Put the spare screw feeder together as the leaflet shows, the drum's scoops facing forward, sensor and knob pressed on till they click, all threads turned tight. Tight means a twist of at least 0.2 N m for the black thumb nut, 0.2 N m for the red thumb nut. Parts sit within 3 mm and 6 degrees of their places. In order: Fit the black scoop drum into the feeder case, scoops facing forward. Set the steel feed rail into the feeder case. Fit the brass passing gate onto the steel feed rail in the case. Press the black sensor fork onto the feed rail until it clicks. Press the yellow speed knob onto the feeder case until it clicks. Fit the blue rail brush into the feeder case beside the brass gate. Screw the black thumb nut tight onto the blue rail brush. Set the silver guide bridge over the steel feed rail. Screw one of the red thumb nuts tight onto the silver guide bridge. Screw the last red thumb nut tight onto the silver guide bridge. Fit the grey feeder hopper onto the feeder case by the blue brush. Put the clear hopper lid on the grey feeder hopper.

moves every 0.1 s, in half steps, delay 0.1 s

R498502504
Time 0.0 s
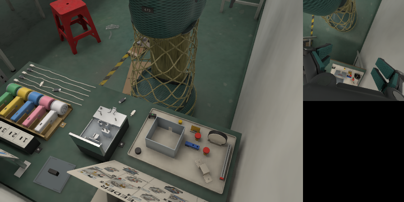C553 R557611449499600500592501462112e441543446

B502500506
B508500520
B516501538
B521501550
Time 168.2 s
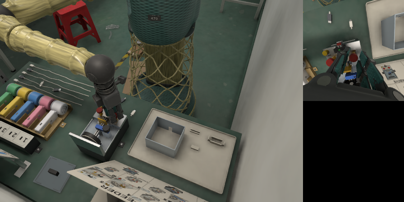C553 R460670367500600500572500430030e360608440

R504500502500396500500
R502504503500398500500e519522481
R502504503501398502500
R501498502500396500500e519520478
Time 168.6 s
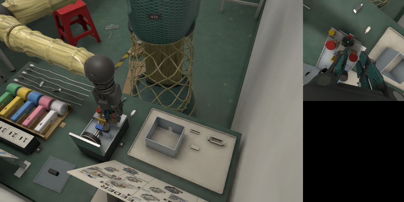C553 R461671367500600500600500500030e360609440

R503496501500396500500
R502502503498396501500e519520481
R502502503498406501482
R501498502500444500500
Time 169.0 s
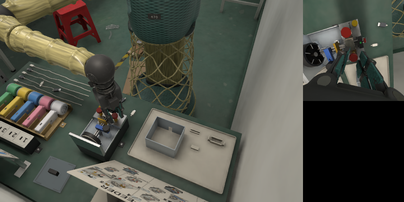C553 R461671367500600500573500568025e360609440

hold
R503498501500498500500
R503498501500510500500
R503498501500548500500e519518478
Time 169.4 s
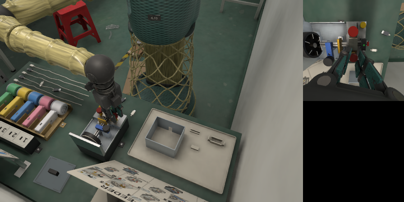C553 R461671367500600500569500572022e360609440

R503498501500586500500
R503498501500602500500
R501498502500604500500e519516481
R501498502500604500500
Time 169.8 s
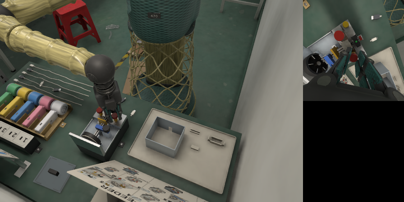C553 R461671367500600500599500512022e360608440

R500498500500604500500e517514482
R500498500500604500500
R500498500498606501500e517514482
R500498500498606501500
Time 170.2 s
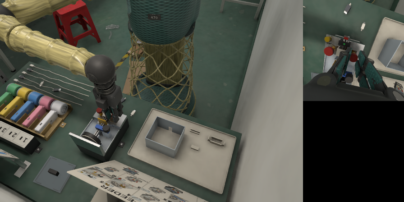C553 R461671367500600500580500439022e361608440

R500498500498604501500e517518479
R500498500498604501500
R500498500499606498500
R501498502499606498500e518514484
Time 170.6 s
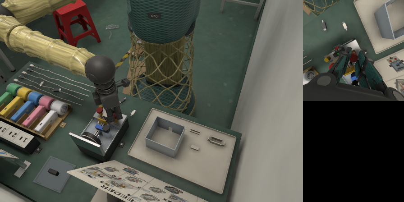C553 R461671367500600500515500401022e361608439

R499498503498604501500
R499498503498604501500e517514482
R499498503498604501500
R499498503500604500500e517516479
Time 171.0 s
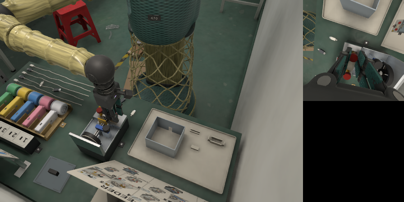C553 R461671367501600500441500419022e360607440

R499498503500604500500
R499498503500604500500e519512481
R501498502500606500500
R501498502500604500500e519514481
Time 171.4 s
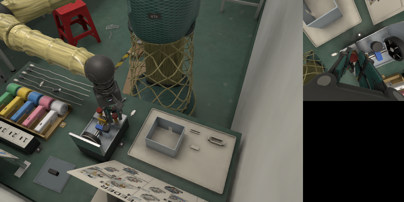C553 R461671367500600500401500483022e360607440

R502498503500604500500e521518477
R502498503500604500500
R502498503500604500500
R502498503500604500500e517512482
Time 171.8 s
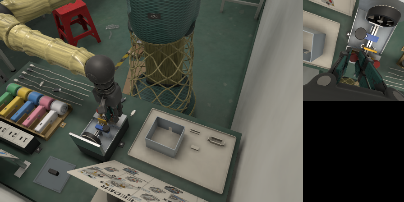C553 R461671367500600500418500557022e361606440

R502498503500604500500
R502498503500602500500e517516482
R502498503500602500500
R501498502499604498500e517518479
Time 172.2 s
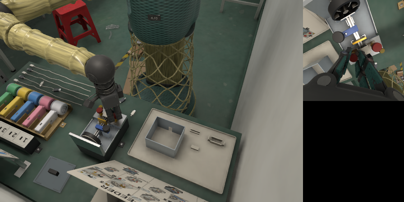C553 R461671367500600500480500598022e361605440

R501498502499592498500
R503498501499552498500
R503498501500516500500
hold
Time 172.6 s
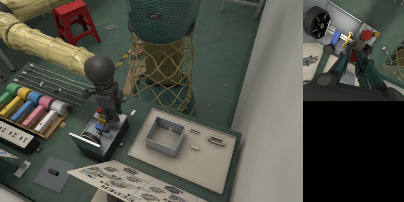C553 R461671367500600500523500597022e361605440

hold
R503498501500500500510
R503498501500500500508
hold
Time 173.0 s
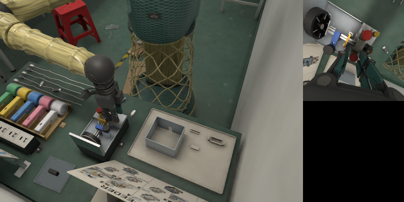C553 R461670367500600500523500597032e361605440

R502500503
R502500503500488500500
R502500503500448500500e519520481
R501500502500412500500
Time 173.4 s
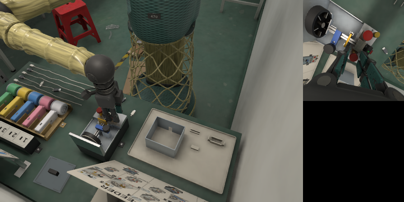C553 R461670367500600500507500600030e361605440

R501500502500398500500e519526478
R501498502498396501500
R502504503498396501500
R502502503500396500500e519522481
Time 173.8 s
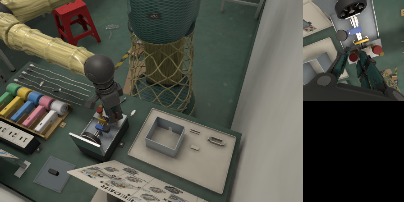C553 R461671367500600500435500576030e360605440

R503498501500396500500
R501500502501396502500e517522479
R501498502501396502500
R505502504500396500500e519524478
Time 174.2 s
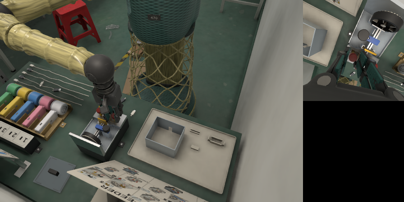C553 R460670367500600500400500509030e361606440

R504502502500396500500
R501500502500396500500
R501500502500396500500e519518481
R501498502500396500500
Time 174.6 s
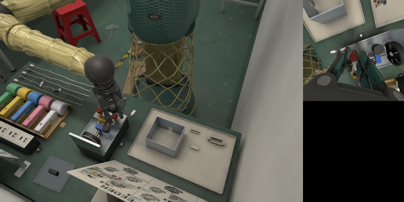C553 R461671367500600500423500436030e360607440

R501498502500396500500e517524479
R501498502498396501500
R502504503500396500500e519520481
R504504502500396500500
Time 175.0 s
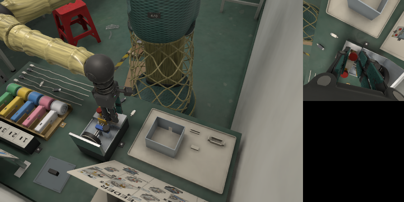C553 R461671367500600500490500400030e360607440

R503498501500412500482
R501496502500452500500e521520477
R502500503
hold
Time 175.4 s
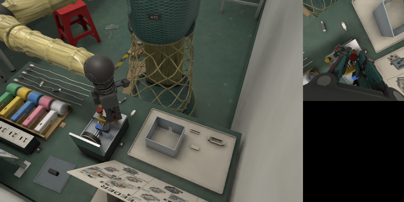C553 R460670367500600500531500405022e360608440

R504500502500516500500
R504500502500556500500
R504500502500590500500
R504500502500602500500e519514481
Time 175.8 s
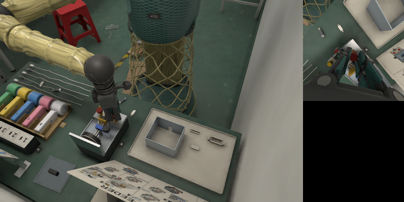C553 R460670367500600500494500400022e360607440

R503500501500604500500
R503500501500606500500e519518478
R503500501500606500500
R503500501500604500500e519516481
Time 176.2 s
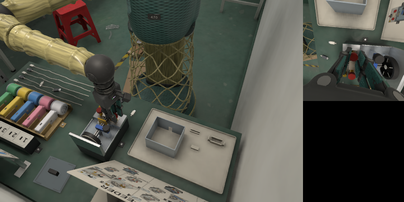C553 R461670367500600500425500433022e360607440

R503500501500604500500
R503500501500604500500e517518479
R502500499497604499500
R502500499497606499500
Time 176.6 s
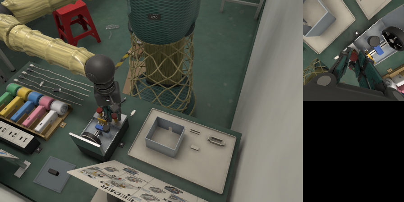C553 R461670368500600500400500505022e360606440

R500500500500606500500e519514481
R500500500500604500500
R500500500500604500500e517516482
R500500500498600501500
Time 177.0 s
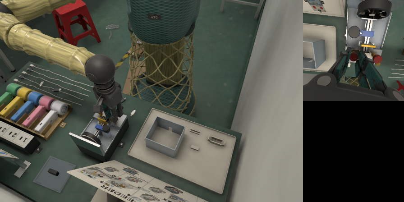C553 R461670367500600500432500573022e361606440

R500500500498568501500
hold
R501500502500506500500
hold
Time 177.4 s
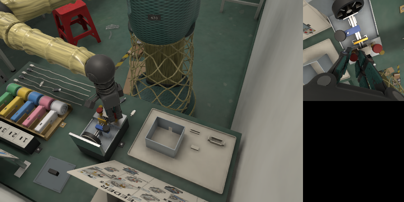C553 R461670367500600500456500590021e361605440

R501500502500506500500
R501500502500540500500
R501500502500576500500
R501500502500564500500
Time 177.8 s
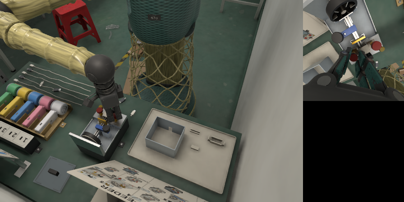C553 R461670367500600500482500598021e361604440

Re519524478
hold
hold
R501500502500504500510
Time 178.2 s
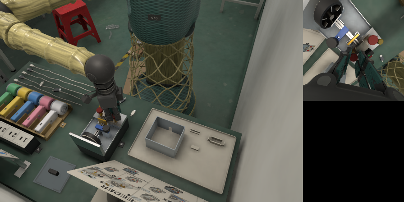C553 R461670367500600500493500600021e361605440

R501500502500504500509
hold
hold
hold
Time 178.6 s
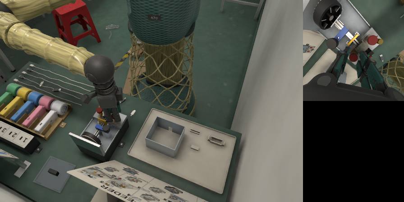C553 R461670367500600500495500600030e360605440

hold
hold
hold
R504500502
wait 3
R504486502
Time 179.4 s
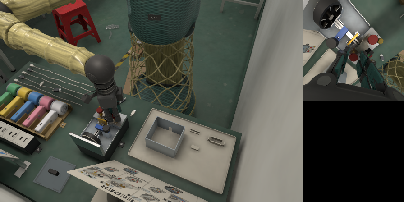C553 R461670367500600500495500600030e361605440

R506472501500496500500
R519466497498484501500
R537468495500470500486
R564482489501448502500
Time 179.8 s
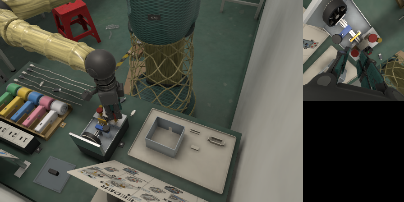C553 R465664367500600500483500599028e363601437

R585498483500428500500e577520428
R600518478500414500500e589536421
R603532478500410500500e596540421
R592540480498420501500e591540431
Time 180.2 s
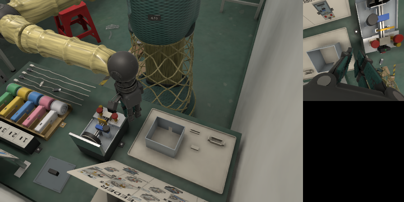C553 R484667362500600501430499572016e379603424

R574542485497436499500e575546446
R548538493499460498500e553544463
R522530497499480498500e531542478
R508520502499492498500e520534487
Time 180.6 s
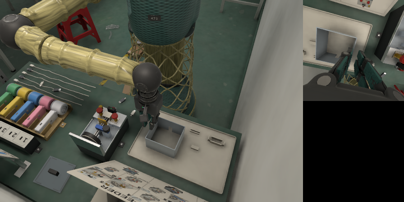C553 R495675360500600500411500545016e388608418

Re516522487
hold
hold
R501516504
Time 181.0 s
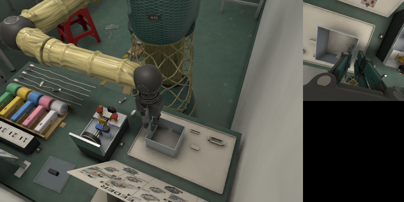C553 R496675360500600500410500544016e388608418

R500522500
R501532502
R502534503
R502530503
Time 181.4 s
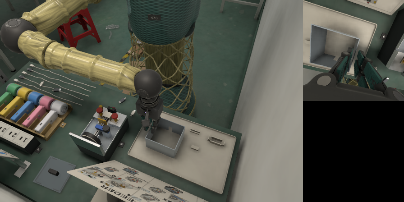C553 R495682360500600500410500544016e388611418

R501522502
R501512502
hold
hold
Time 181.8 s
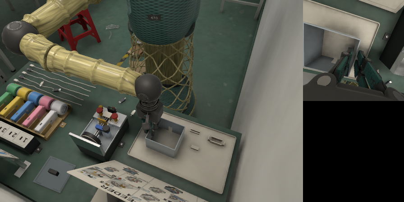C553 R495684360500600500410500544016e388612418

R501500502500500500484
hold
hold
hold
hold
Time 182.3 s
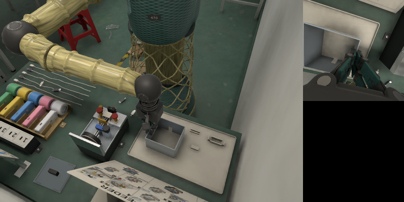C553 R495684360501600500410501544002e388612418

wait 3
R504486502
R502466503e517508486
R497438502e512494492
R487414502e504480499
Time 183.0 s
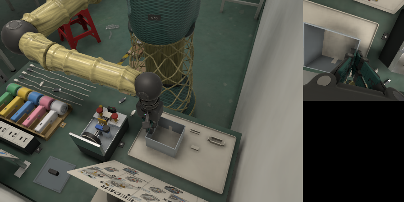C553 R495680360500600500410500544002e387609418

R465400501e489468509
R441402505e473476520
R416404502500500500500e459474532
R398424504e451484539
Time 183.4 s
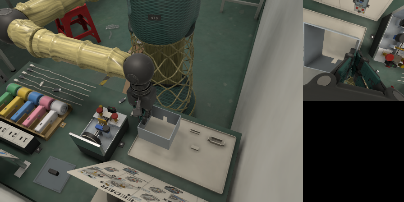C553 R486659360501600500410501544002e378599425

R388440504501498502500e450502540
R381452501
R375470503
R373478504
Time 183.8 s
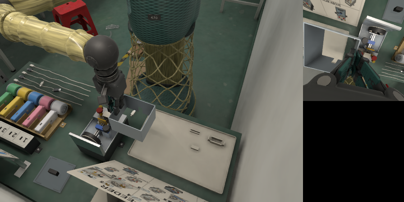C553 R461647359500600500410500543002e362596439

R378490503e458522542
R388502504e469532530
R420514502
R455520501
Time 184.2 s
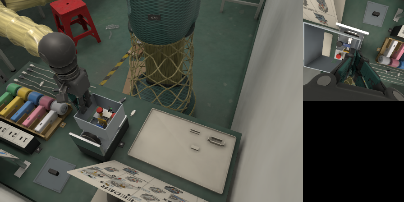C553 R435646359500600500410500543002e351598452

R484520501
R499514503500498500500
hold
R503502501
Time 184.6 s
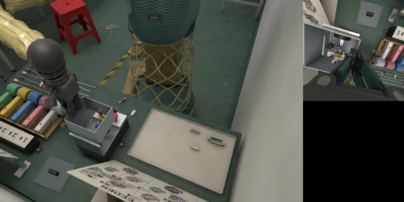C553 R432650359500600500409500542002e350599454

R503500501
hold
R502500503
R502504503499500498500
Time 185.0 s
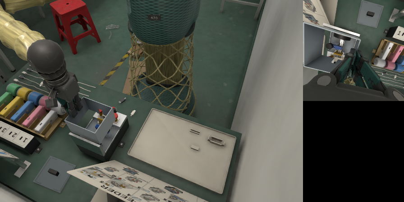C553 R432650359500600500409500542002e350599454

R501510502498500497500
R501524502
R501536502
R501538502
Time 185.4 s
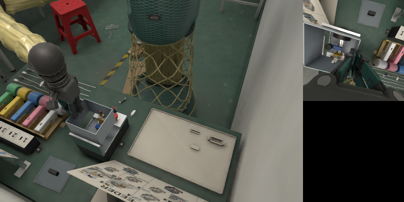C553 R432655359501600499409501542002e349602454

R502534503
R502534503e520534468
R502538503e520538468
R501534502
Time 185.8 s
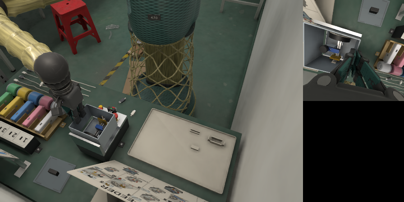C553 R432663359501600499409502542002e348605454

R501526502
R502518503
R504516502
R503512501
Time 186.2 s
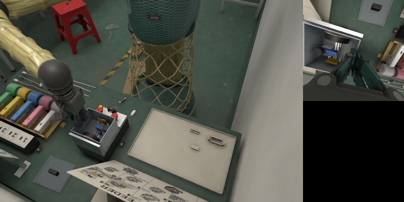C553 R432668359502600499409502542002e348607454

R501512502
hold
hold
R501504502500500500510
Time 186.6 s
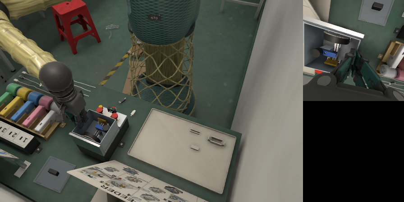C553 R431669359502600499409502542002e348608454

R501502502500500500508
hold
hold
hold
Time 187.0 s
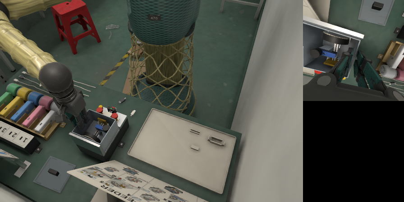C553 R431669359502600500409502542014e348608454

R504500502
hold
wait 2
R501482502
R500462500
